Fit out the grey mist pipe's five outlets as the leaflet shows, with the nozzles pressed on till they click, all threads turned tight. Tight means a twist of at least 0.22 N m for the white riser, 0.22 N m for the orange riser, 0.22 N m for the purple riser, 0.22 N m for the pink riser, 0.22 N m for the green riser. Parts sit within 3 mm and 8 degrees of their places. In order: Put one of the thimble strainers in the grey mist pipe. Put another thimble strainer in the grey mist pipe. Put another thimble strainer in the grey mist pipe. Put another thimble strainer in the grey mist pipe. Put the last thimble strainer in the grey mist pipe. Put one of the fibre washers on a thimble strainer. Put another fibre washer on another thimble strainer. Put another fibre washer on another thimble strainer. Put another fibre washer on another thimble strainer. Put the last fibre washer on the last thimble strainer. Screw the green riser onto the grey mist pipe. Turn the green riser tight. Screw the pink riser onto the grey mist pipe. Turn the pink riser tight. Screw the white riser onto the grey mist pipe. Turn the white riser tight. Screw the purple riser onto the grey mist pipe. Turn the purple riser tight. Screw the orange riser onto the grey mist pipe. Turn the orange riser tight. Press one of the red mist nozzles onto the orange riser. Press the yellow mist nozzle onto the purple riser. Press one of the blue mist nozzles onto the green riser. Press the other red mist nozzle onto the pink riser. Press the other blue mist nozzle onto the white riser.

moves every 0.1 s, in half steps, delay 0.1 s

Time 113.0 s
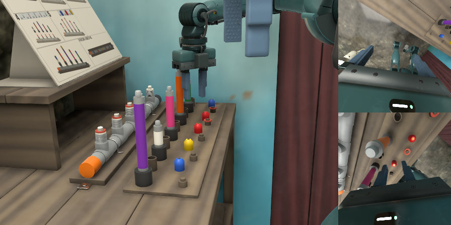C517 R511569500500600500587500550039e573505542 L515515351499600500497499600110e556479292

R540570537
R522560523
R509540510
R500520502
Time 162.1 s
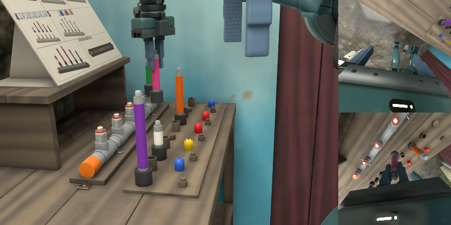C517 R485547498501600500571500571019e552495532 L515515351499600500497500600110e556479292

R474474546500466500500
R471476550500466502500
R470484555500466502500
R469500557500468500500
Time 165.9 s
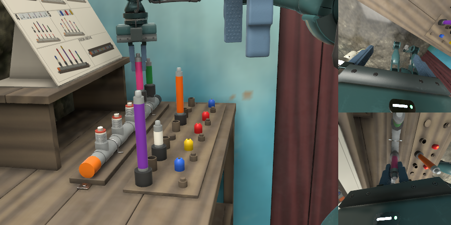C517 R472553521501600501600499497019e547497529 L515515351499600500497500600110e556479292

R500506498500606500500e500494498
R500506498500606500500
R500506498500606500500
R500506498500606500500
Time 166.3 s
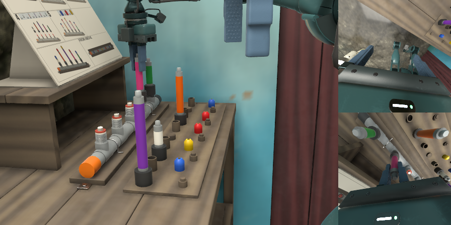C517 R472553521501600501568500427019e547496528 L515515351499600500497500600110e556479292

R500506498500606500500
R500506498500606500500e502494500
R500506498500606500500
R500506498500606500500
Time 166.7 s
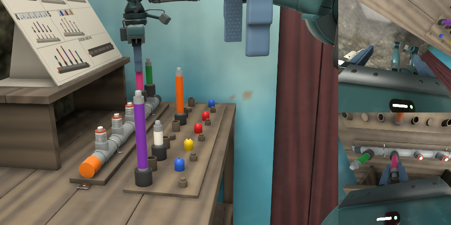C517 R472553521501600500495501400019e547496528 L515515351499600500497500600110e556479292

R500506498500606500500
R500506498500606500500
R500506498500606500500e500492498
R500506498500606500500
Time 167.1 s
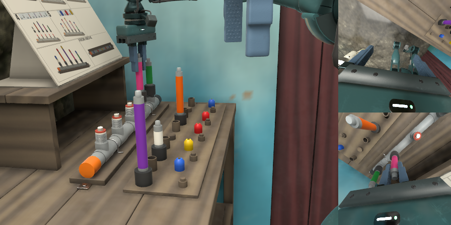C517 R472553521501600500425501434019e547495528 L515515351499600500497500600110e556479292

R500506498500606500500
R500506498500604500500
R500506498500606500500
R500506498500606500500
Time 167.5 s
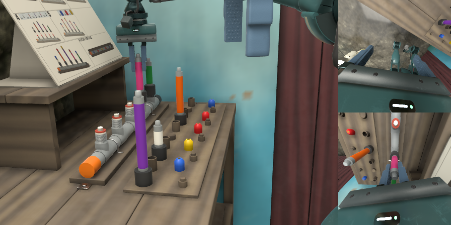C517 R472553521501600500400501507019e547494528 L515515351499600500497500600110e556479292

R500506500500606500500e497490497
R500506500500606500500
R500506500500598500500
R500506500500562500500
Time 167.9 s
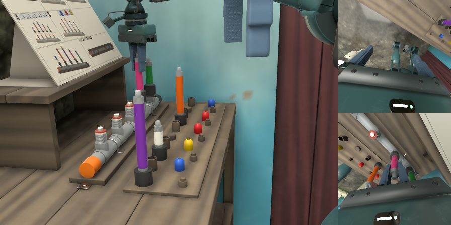C517 R472553521501600500428500569019e547492527 L515515351499600500497500600110e556479292

hold
hold
hold
R500506500500478500510
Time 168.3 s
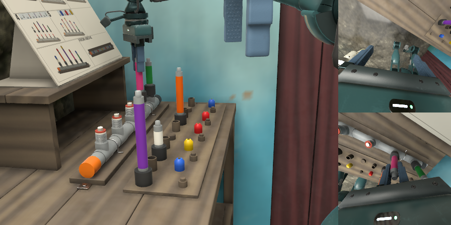C517 R472553521500600500458500591019e547492527 L515515351499600500497500600110e556479292

R500506500500452500500
R498502500500426500500
R500498498500404500500
R500500498500394500500
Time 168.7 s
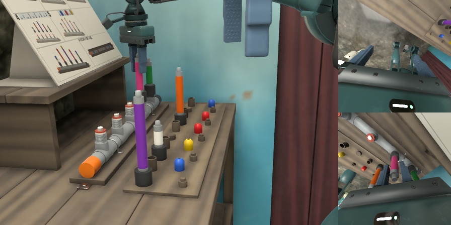C517 R472554521501600500430500572029e547493528 L515515351499600500497500600110e556479292

R500500500500392500500e500500500
R500500502500392500500
R500500500500392500500
R500500500500390500500
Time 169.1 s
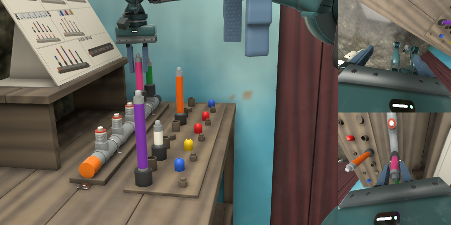C517 R472554520501600500400501499029e547494528 L515515351499600500497500600110e556479292

R500500500500390500500
R500500500500392500500
R500500500500392500500e500500500
R500500500500392500500
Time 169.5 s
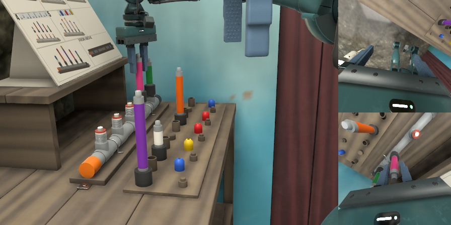C517 R472554520501600500434501425029e546496528 L515515351499600500497500600110e556479292

R500500500500392500500
R502502500498392500500
R502500500498392500500
R500500502500392500500e502496500
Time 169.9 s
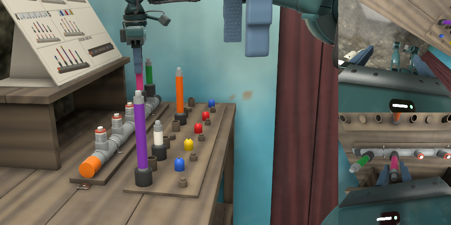C517 R473554520501600500509500400029e547496528 L515515351499600500497500600110e556479292

R500500500500392500500
R500498500500392500500
R500500502500392500500
R500500500500392500500
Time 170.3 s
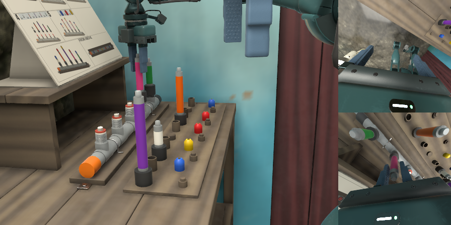C517 R473554521501600500579499439029e547496529 L515515351499600500497500600110e556479292

R500502500500392500500
R500502500500392500500
R500500500500392500500e500500500
R500500500500392500500
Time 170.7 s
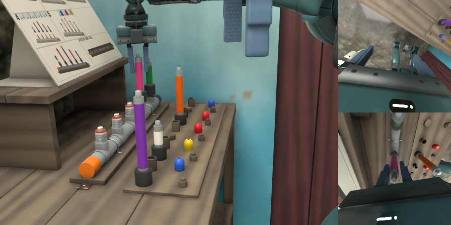C517 R473554521501600500600499506029e547498529 L515515351499600500497500600110e556479292

R500500500500392500500
R500500500500390500500
R500500500500394500500
R500500500500416500500e498494499
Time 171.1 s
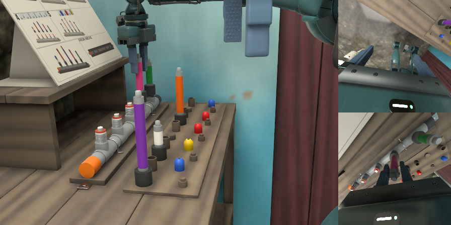C517 R473554521501600500555499584029e547499529 L515515351499600500497500600110e556479292

R500500500500444500471
R500498500500486500500
R500500500500530500500
R500502500500568500500
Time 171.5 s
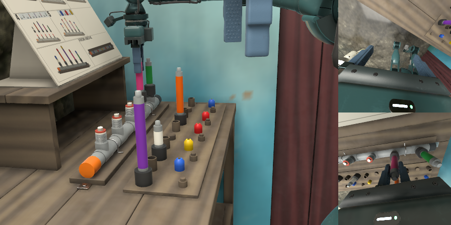C517 R473554521501600500516500599020e547498529 L515515351499600500497500600110e556479292

R500502500500594500500
R500502502500604500500
R500502502500606500500
R500502502500606500500
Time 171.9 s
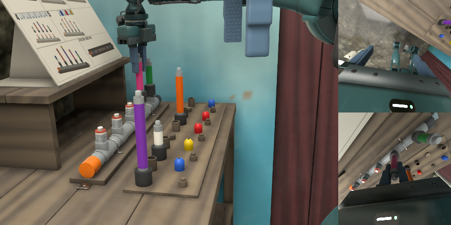C517 R473554521501600500571499570019e547498529 L515515351499600500497500600110e556479292

R500502502500606500500e500490498
R500502502500606500500
R502502501500606500500
R502502501500606500500
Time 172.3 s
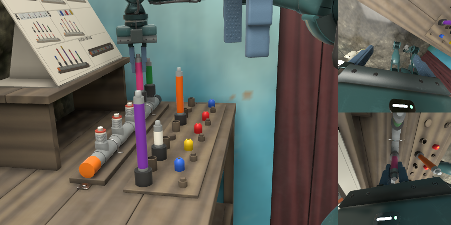C517 R472554521501600500600499497019e547497529 L515515351499600500497500600110e556479292

R502502501500606500500
R502502500500604500500
R502502500500604500500
R502502500500606500500e500490498
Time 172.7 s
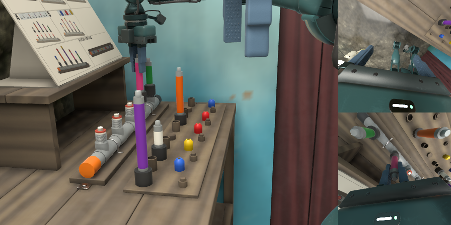C517 R472554521501600500575500433019e547497529 L515515351499600500497500600110e556479292

R502502500500606500500
R502502500500606500500
R502502500500606500500
R502502500500606500500
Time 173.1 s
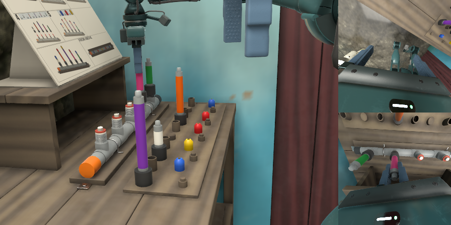C517 R472554521501600500494500400019e547496528 L515515351499600500497500600110e556479292

R502502500500606500500
R502502500500606500500
R502502500500604500500e500490498
R502502500500606500500
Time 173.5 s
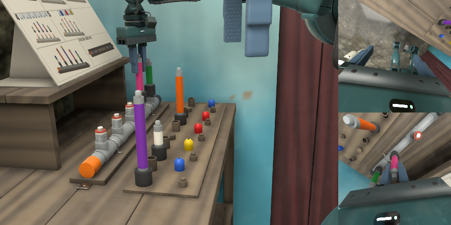C517 R472554521501600500424501435019e547496528 L515515351499600500497500600110e556479292

R501502498500606500500
R502502500500606500500
R500502500500604500500
R500502500500606500500
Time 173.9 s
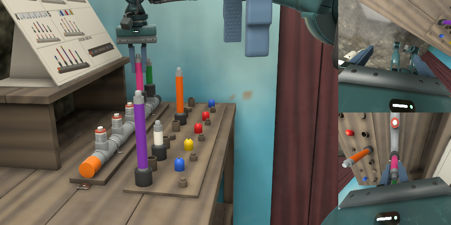C517 R472554521501600500400501509019e547494528 L515515351499600500497500600110e556479292

R500502500500606500500e500492498
R500502500500606500500
R500502500500598500500
R500502500500562500500
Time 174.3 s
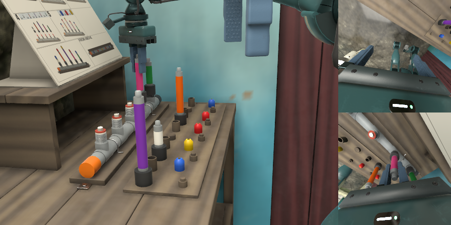C517 R473554521501600500437500578019e547493528 L515515351499600500497500600110e556479292

hold
hold
hold
R500502500500478500510
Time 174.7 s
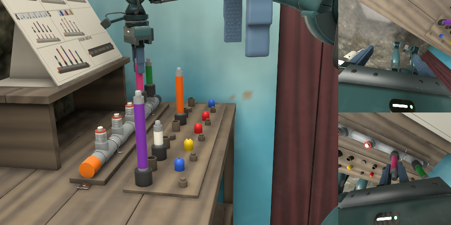C517 R473554521501600500461500592019e547493528 L515515351499600500497500600110e556479292

R500502500500452500500
R500500500500424500500
R500498500500402500500e498498499
R498498500500392500500
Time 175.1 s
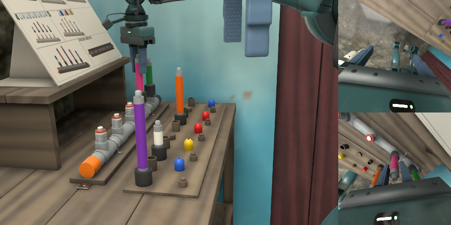C517 R473554521501600500432500574029e547494528 L515515351499600500497500600110e556479292

R498498499500390500500
R500502498500392500500
R500500500500390500500
R500500500500390500500
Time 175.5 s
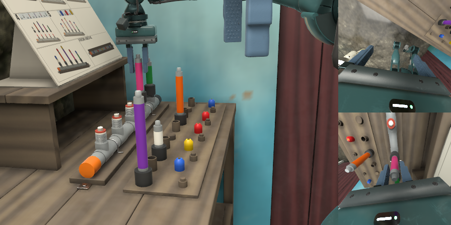C517 R472554521501600500400501501029e547494528 L515515351499600500497500600110e556479292

R500500500500392500500e500500500
R500500500500392500500
R500500500500392500500
R500500502500392500500
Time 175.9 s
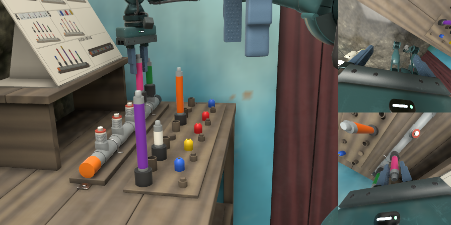C517 R472554521501600500425501434029e546495528 L515515351499600500497500600110e556479292

R500500500498390500500
R502500500498390500500
R502500500500390500500e500498500
R500500500500392500500
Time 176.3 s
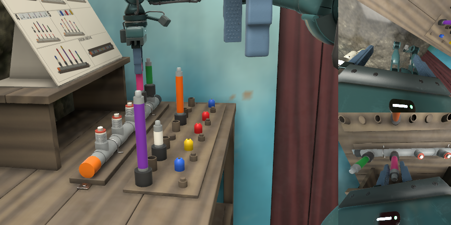C517 R473554521501600500508500400029e547497529 L515515351499600500497500600110e556479292

R500500500500392500500
R500502502500392500500
R500500500500390500500
R500500500500390500500e500498500
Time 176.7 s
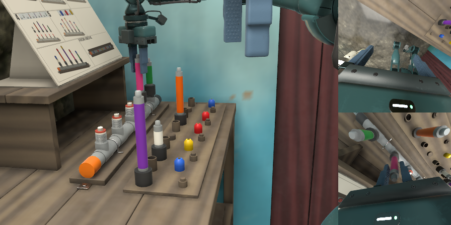C517 R473554521501600500579499438029e547497529 L515515351499600500497500600110e556479292

R500500500500392500500
R500500500500392500500
R500500500500392500500
R500500500500390500500
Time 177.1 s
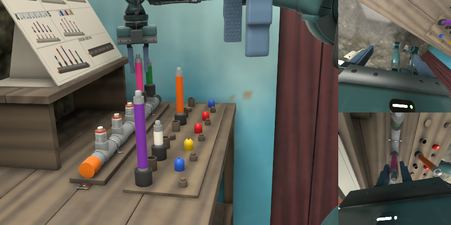C517 R473554521501600501599499517029e547498529 L515515351499600500497500600110e556479292

R500500500500390500500
R500500500500392498500e500498498
R500500500500396498500
R498500500500414500500
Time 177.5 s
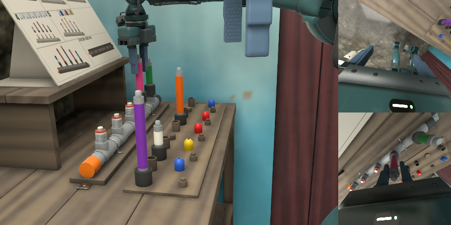C517 R473554521501600501554499584029e547498529 L515515351499600500497500600110e556479292

R500502500500442500471
R500500500500488500500
R500498500500530500500
R500500500500568500500
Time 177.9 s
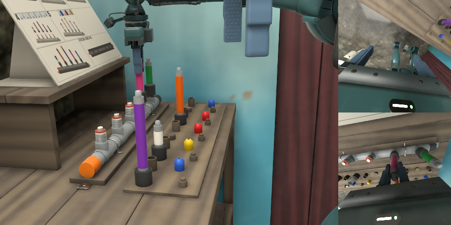C517 R473554521501600500516499599020e547499529 L515515351499600500497500600110e556479292

R500500500500594500500
R500500500500604500500e500490498
R500500502500606500500
R500500502500606500500
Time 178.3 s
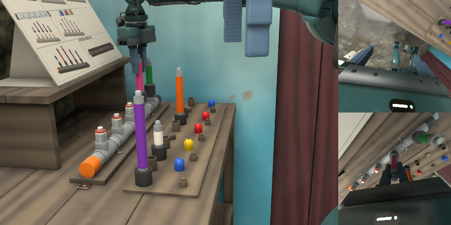C517 R473554521501600500564499577019e547498529 L515515351499600500497500600110e556479292

R500500502500606500500
R500500502500604500500
R500500502500606500500
R502500501502606500500
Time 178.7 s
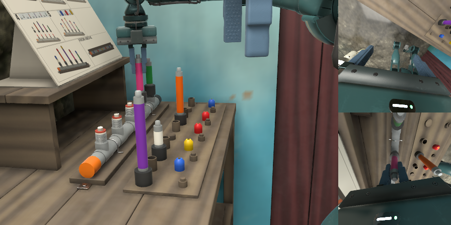C517 R472554521501600500600499498019e547498529 L515515351499600500497500600110e556479292

R502498501502606500500e500490498
R502498501500606500500
R502498500500606500500
R502500500500606498500
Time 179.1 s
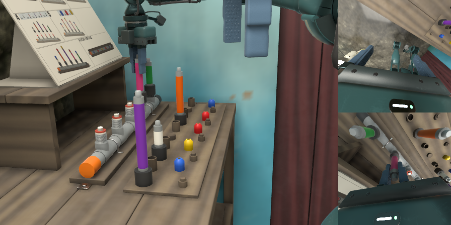C517 R472554521501600500568500427019e547497529 L515515351499600500497500600110e556479292

R502500500500606498500
R502500500500606498500e500494498
R502500500500606498500
R502500500500606498500
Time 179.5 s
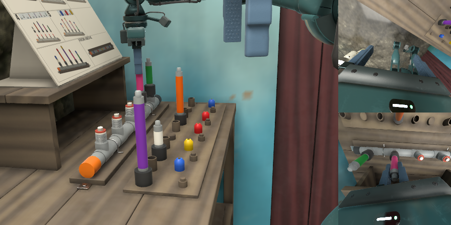C517 R472554521500600500495500400019e547496529 L515515351499600500497500600110e556479292

R502500500500606498500
R502500500500606498500e501492498
R502500500500606498500
R502500500500604498500
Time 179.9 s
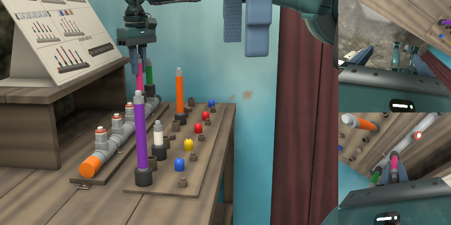C517 R472555521500600500431501427019e547495528 L515515351499600500497500600110e556479292

R502500500500604500500
R502500500500606500500
R500500500500606500500e499488496
R500500500500606500500
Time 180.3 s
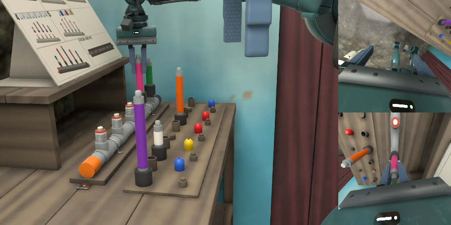C517 R472555521501600501400501509019e547495528 L515515351499600500497500600110e556479292

R500500500500606500500
R500500500500604500500
R500500500500598500500
R500500500500562500500
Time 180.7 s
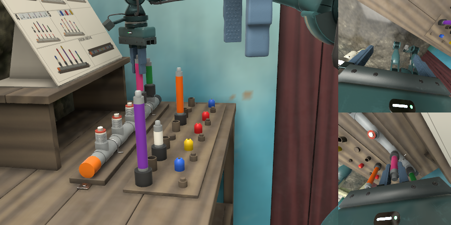C517 R473555521501600501437500577019e547493528 L515515351499600500497500600110e556479292

R500498500500522500500
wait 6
R500496500500500500510
hold
hold
hold
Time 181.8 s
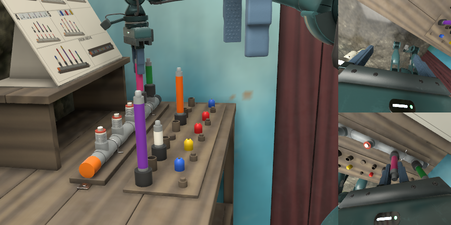C517 R473555521501600500460500592019e547493528 L515515351499600500497500600110e556479292

hold
hold
hold
R500502500
R500502500500488500500
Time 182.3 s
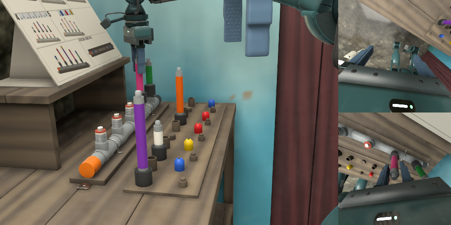C517 R473554521501600500460500592029e547493528 L515515351499600500497500600110e556479292

R500502500500466500500
R500500500500440500500
R500500500500414500500
R500502500500396500500
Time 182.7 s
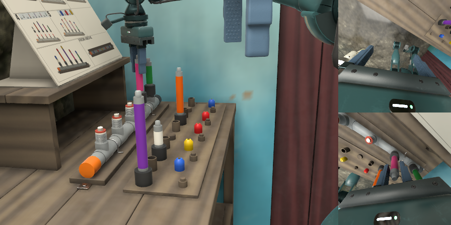C517 R472554521501600500438500579029e547493528 L515515351499600500497500600110e556479292

R500500500500392500500e500500500
R500500500500390500500
R500500500500390500500
R500500502500392500500
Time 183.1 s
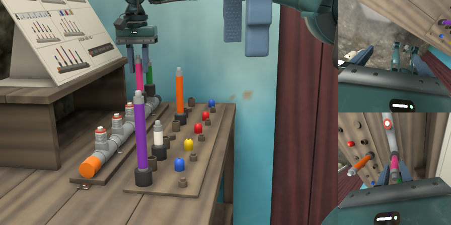C517 R472554521501600500401501510029e547494528 L515515351499600500497500600110e556479292

R500500500500392500500
R502500500500392500500
R502500500500392500500e500498500
R500500500500390500500
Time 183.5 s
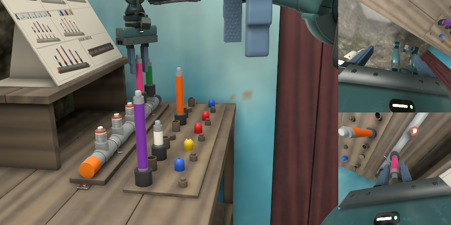C517 R473554521501600500425501434029e547496528 L515515351499600500497500600110e556479292

R498500500500392500500
R500500500500392500500
R500500500500392500500
R500500500500392500500
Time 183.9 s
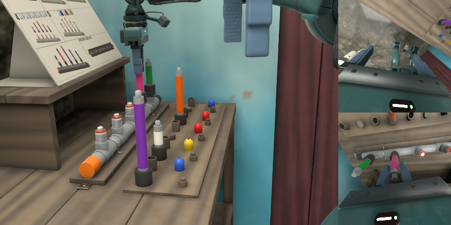C517 R473554521501600500498500400029e547496529 L515515351499600500497500600110e556479292

R500500500500390500500e500498500
R502500500500390500500
R500500500500390500500
R500500502500390500500
